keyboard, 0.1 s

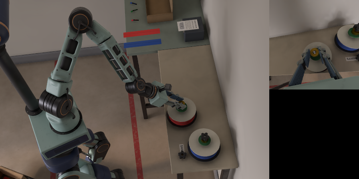R 48 1411 904, 66 74 13, 19 0 -98, 32. Camera 2346, -10 81 57, 99 12 0

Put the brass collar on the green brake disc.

> f1 x32
